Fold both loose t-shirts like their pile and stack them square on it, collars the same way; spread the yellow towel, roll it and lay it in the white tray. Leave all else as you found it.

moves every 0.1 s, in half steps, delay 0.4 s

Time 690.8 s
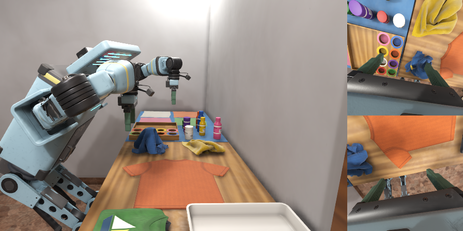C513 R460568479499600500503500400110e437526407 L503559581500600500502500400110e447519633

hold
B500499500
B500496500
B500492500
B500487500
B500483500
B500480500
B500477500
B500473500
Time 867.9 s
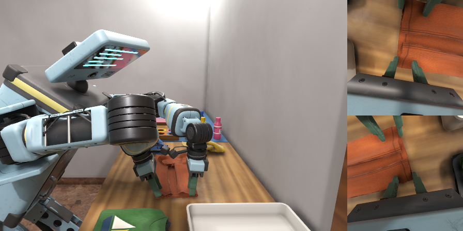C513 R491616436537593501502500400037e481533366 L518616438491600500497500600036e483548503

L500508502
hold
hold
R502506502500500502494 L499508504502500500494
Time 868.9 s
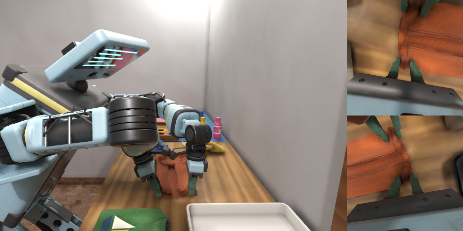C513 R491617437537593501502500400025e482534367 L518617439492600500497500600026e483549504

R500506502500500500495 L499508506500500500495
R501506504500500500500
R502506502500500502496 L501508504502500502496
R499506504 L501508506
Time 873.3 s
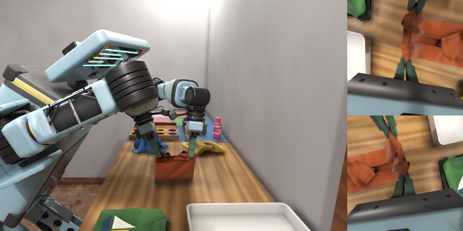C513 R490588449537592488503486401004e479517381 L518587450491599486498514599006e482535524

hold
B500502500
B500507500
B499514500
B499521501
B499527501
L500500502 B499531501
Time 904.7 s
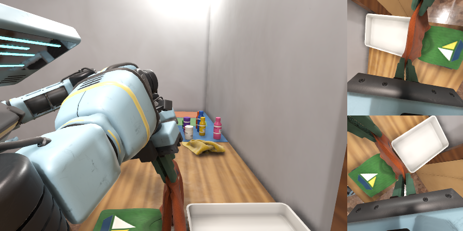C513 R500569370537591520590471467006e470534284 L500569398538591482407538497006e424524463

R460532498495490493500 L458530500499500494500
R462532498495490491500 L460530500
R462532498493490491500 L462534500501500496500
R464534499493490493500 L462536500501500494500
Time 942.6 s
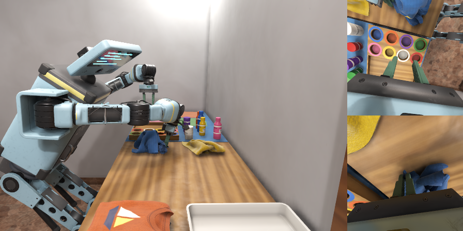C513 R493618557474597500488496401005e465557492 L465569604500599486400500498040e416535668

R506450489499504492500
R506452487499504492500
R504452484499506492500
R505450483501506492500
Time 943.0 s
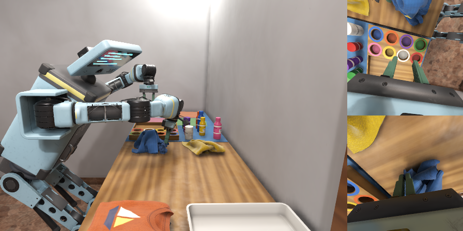C513 R494611556479598499486496401005e466553490 L465569604500599486400500498040e416535668

R505448483503512492500
R507448481507518491500
R508448477509522491500
R508448475509524491500
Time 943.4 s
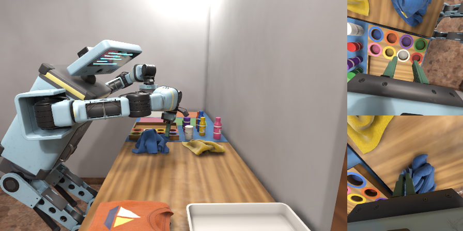C513 R495600553485599500482497402005e467546485 L465569604500599486400500498040e416535668

R508448473509522491500
R507446469509522491500
R507446467507522491500
R509446465507524491500e487462450
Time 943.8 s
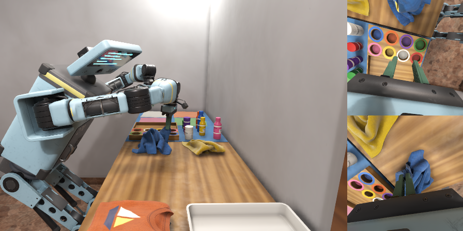C513 R496589548492599507468504405005e468539476 L465569604500599486400500498040e416535668

R509446465510524489500e487466450
R507446465510522489500e487476450
R507446465509522491500e487476455
R507446465509522491500
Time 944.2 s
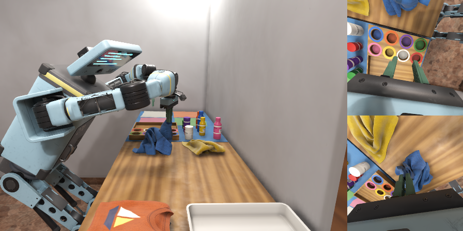C513 R498577541501599514454513412005e467533465 L465569604500599486400500498040e416535668

R509446467511522494500
R509446465514524498500
R508446463516524500500
R508448461514524498500
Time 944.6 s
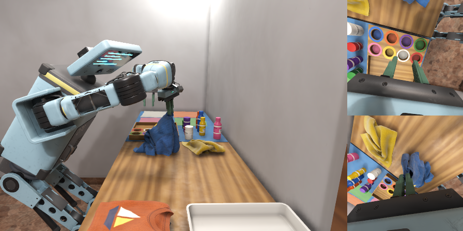C513 R500565533511597520440523423005e464527454 L465569604500599486400500498040e416535668

R510446459514524498495
R510446459514524498500
R508446461516524500500
R508448461516524500500
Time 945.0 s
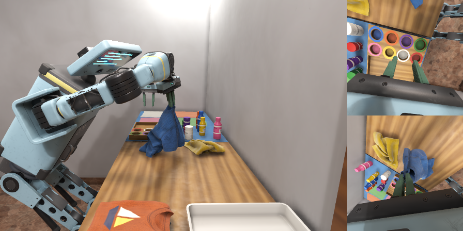C513 R502553526517595528428531438004e461523445 L465569604500599486400500498040e416535668

R508446461516524498500e475482466
R508448463514524498500
R506446462514526498500
R505446466516524498500
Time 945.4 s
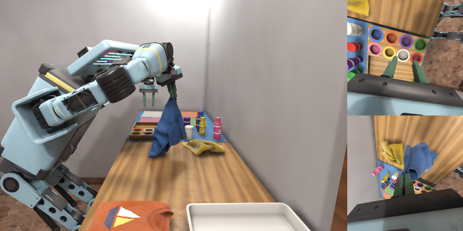C513 R504542517524591535419538456003e457521436 L465569604500599486400500498040e416535668

R505448468516520500500
R503448468514516504500
R503446470514516504500
R502450472514514504500
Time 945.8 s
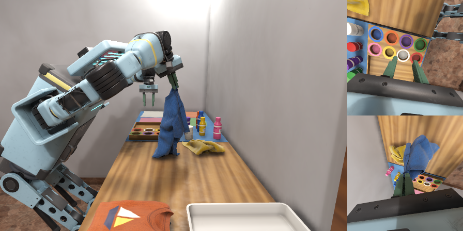C513 R506530509532586539413543476003e452517430 L465569604500599486400500498040e416535668

R502450472514514504500
R502448472514514504500
R502448472514514504500
R502448474514514504500e498494502
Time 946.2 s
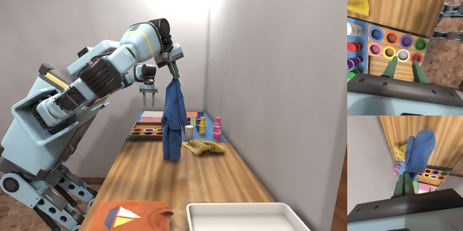C513 R507519502535583544410542492003e448515426 L465569604500599486400500498040e416535668

R502448476514516504500
R502450476514516504500
R500448476514514502500
R499454480512512502500
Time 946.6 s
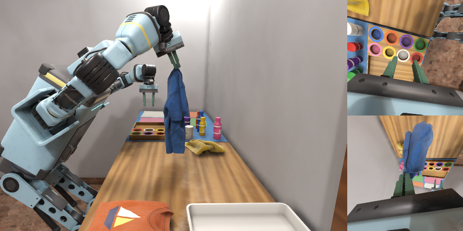C513 R507507496537579549408540505003e446512425 L465569604500599486400500498040e416535668

R500472488508508503500
hold
R502500500
hold
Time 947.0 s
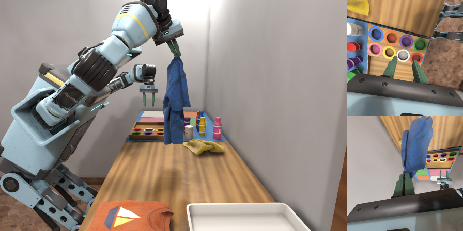C513 R508496491540575552409536519003e445510426 L465569604500599486400500498040e416535668

hold
hold
hold
hold
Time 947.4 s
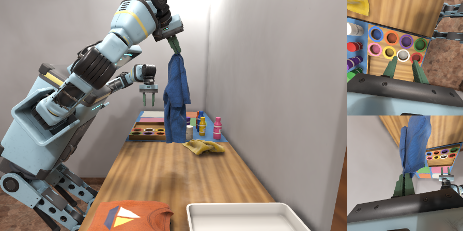C513 R508494490541574553409534522003e444509426 L465569604500599486400500498040e416535668

hold
hold
hold
hold
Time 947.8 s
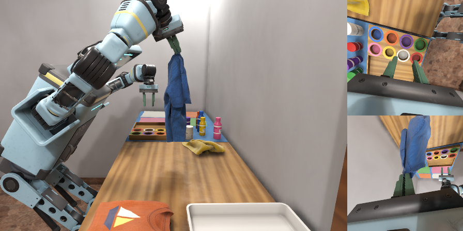C513 R508494490541574553409534522003e444509426 L465569604500599486400500498040e416535668

hold
hold
hold
hold
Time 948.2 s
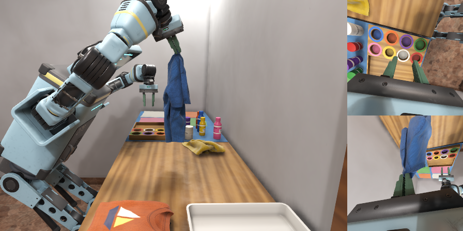C513 R508494490541574553409534522003e444509426 L465569604500599486400500498040e416535668

hold
hold
hold
hold
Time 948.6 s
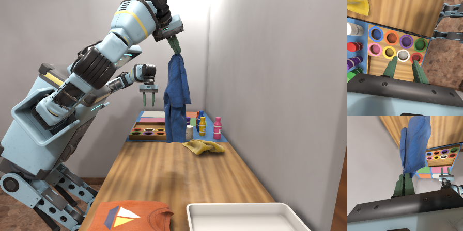C513 R508494490541574553409534522003e444509426 L465569604500599486400500498040e416535668

hold
hold
hold
hold
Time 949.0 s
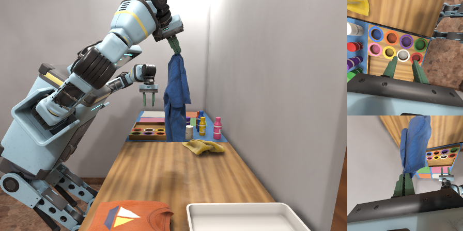C513 R508494490541574553409534522003e444509426 L465569604500599486400500498040e416535668

hold
hold
hold
hold
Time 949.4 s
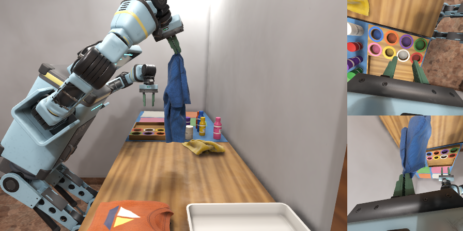C513 R508494490541574553409534522003e444509426 L465569604500599486400500498040e416535668

hold
R502500500498500498500
R510504498491492495500
R519508493481486491500
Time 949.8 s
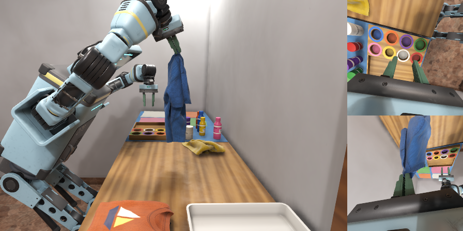C513 R508494490541574553409534522003e444509426 L465569604500599486400500498040e416535668

R526510492477482490500
R526508490477482488500
R524508491477482488500
R524508489477482488500
R526508492477480488500
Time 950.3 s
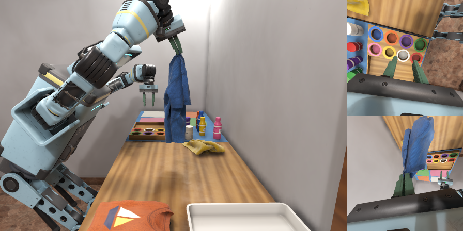C513 R510495489541576550409539514003e445508428 L465569604500599486400500498040e416535668

R526510490476480488500
R524510491476482488500
R524508491477482488500
R526508492477482488500
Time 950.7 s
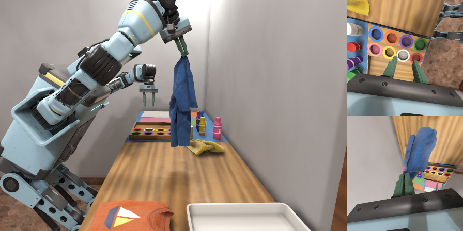C513 R515497487541581542412547494003e447506434 L465569604500599486400500498040e416535668

R526510490477480488500
R524510491477480488500
R524510489477482488500
R526510490476482488500
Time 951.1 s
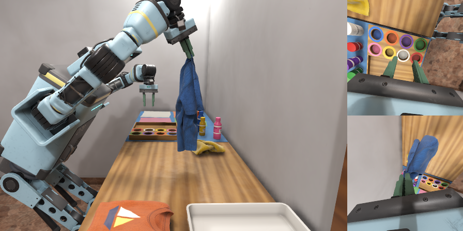C513 R521499485542584533419551473003e448505438 L465569604500599486400500498040e416535668

R526510492476480488500
R526508492477480488500
R526508490477482488500
R524510491477482488500
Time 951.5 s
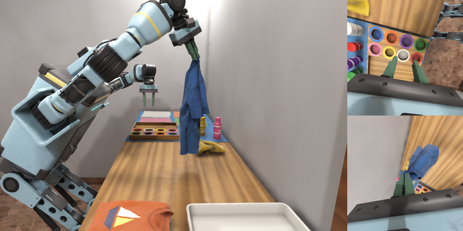C513 R526501483545586525428552453003e450505442 L465569604500599486400500498040e416535668

R524510491477482488500
R526510490477480488500
R526510490476480488500
R526510490476482488500
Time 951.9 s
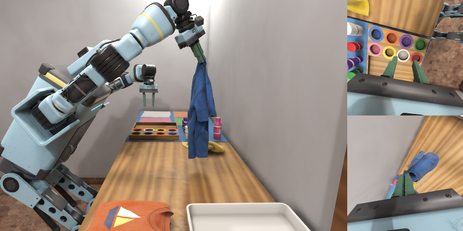C513 R532503481549585517441547435003e451505445 L465569604500599486400500498040e416535668

R524510491477482488500
R524508491477480488500
R524508489477480488500
R526508490477482488500
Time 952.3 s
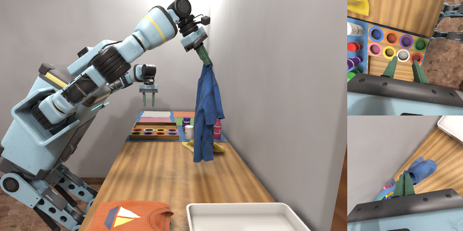C513 R537505479555583510455539419003e452506445 L465569604500599486400500498040e416535668

R524510491479484489500
R513506496487488494500
R504502499
hold
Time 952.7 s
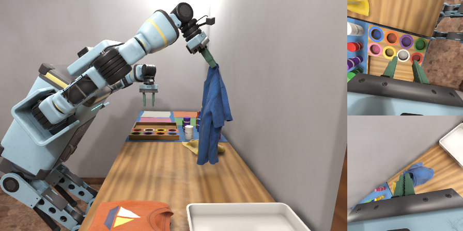C513 R542508477561579504471527408003e453507445 L465569604500599486400500498040e416535668

hold
hold
hold
hold
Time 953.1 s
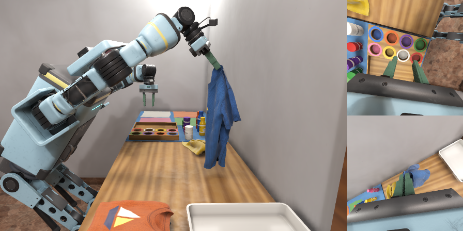C513 R546509475564577502480519404003e453509444 L465569604500599486400500498040e416535668

hold
hold
hold
hold
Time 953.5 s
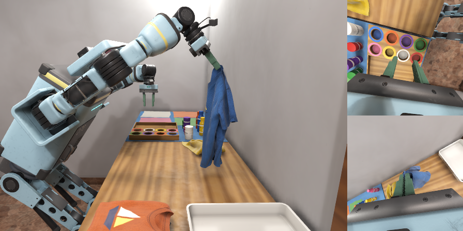C513 R546509476564577502480519404003e453509444 L465569604500599486400500498040e416535668

hold
hold
hold
hold
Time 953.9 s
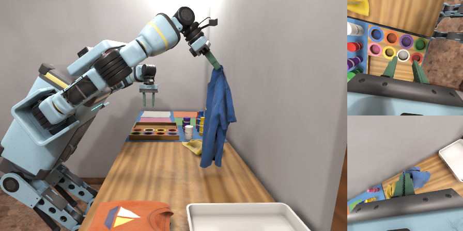C513 R546509476564577502480519404003e453509444 L465569604500599486400500498040e416535668

hold
hold
hold
hold
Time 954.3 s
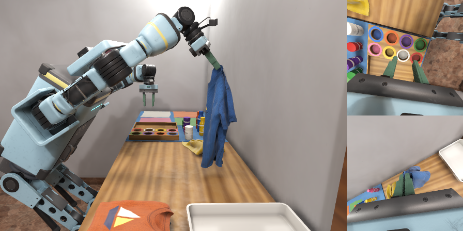C513 R546509476564577502480519404003e453509444 L465569604500599486400500498040e416535668

hold
hold
hold
hold
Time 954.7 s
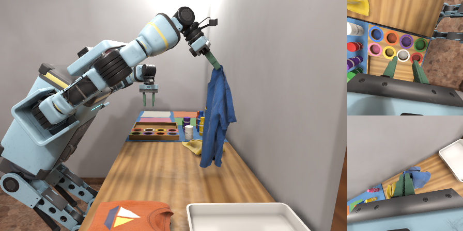C513 R546509476564577502480519404003e453509444 L465569604500599486400500498040e416535668

hold
hold
hold
R501500492493492503500
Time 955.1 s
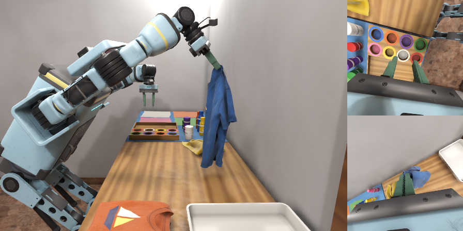C513 R546509476564577502480519404003e453509444 L465569604500599486400500498040e416535668

R500500486489486506500
R498502484489484506500
R498502486489482506500
R498504486487482508500
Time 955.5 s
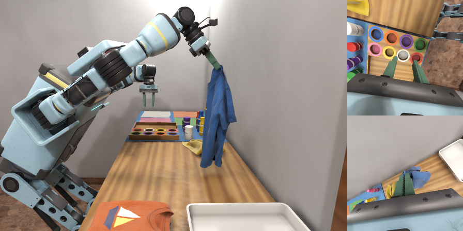C513 R546509475564577502481518404003e453509444 L465569604500599486400500498040e416535668

R500506490487482508500
R499506492487484506500
R497508491487484506500
R497508491489482508500
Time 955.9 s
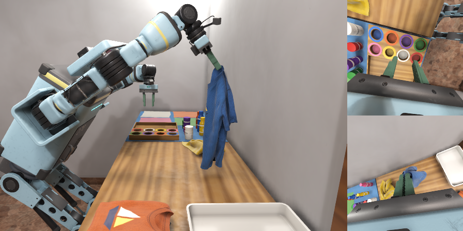C513 R545509472559580503492509401003e453508445 L465569604500599486400500498040e416535668

R499510496489482508500
R498510500487484506500
R494512499487484506500
R490516498491488505500
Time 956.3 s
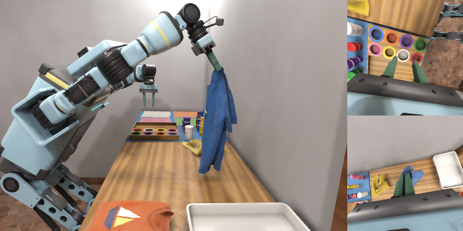C513 R545511470555584502505499400003e454508448 L465569604500599486400500498040e416535668

R486524500495492503500
R480532501497494504500e491510452
R473536504497494504500e488512446
R467540505497494504500
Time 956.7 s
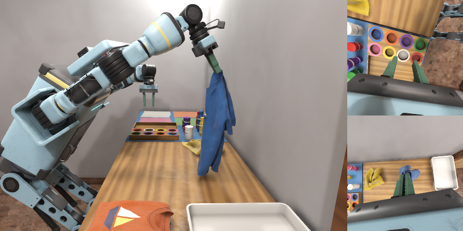C513 R544513470550586501517491402003e455508451 L465569604500599486400500498040e416535668

R465542507497494504500
R467546507
R467544507499498506500
R466544509
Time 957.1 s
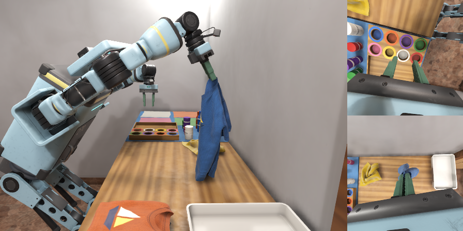C513 R539521470548588501522489403003e453510441 L465569604500599486400500498040e416535668

R464546509499500504500
R462548508499500504500
R462548510499500506500
R462550512499498506500
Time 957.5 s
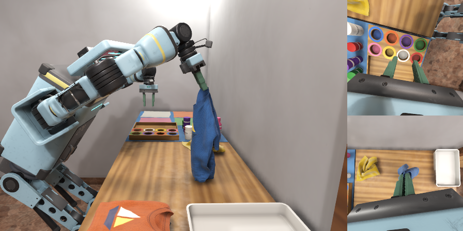C513 R532530472546589501524489404003e451515431 L465569604500599486400500498040e416535668

R460552512
R460550512499500504500
R458550512499500506500
R460552512
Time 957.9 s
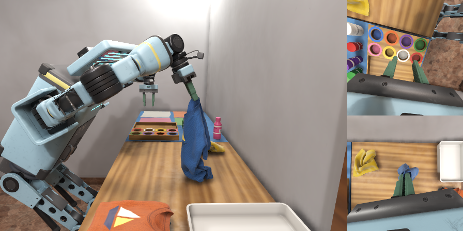C513 R523541474543590501524489404003e449519424 L465569604500599486400500498040e416535668

R460552512499498504500
R458552512499498506500e491512482
R458550512
R458548512501500506500
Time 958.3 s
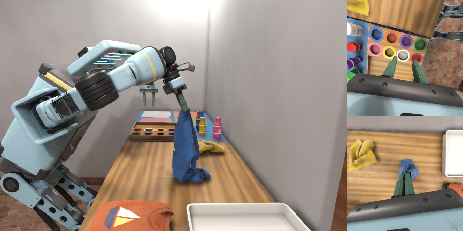C513 R514552477540591500525489404003e448524418 L465569604500599486400500498040e416535668

R458550512501502508500
R455552513501502508500
R455552513501502508500
R453552513501502508500
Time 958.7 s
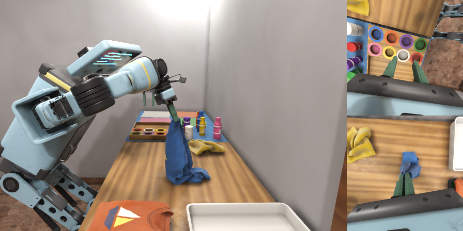C513 R505563479538593500526490404003e446527414 L465569604500599486400500498040e416535668

R452552513501502508500
R453552513501502508500e501514496
R456550511501502508500e502510500
R456548511501502508500 Le502504500
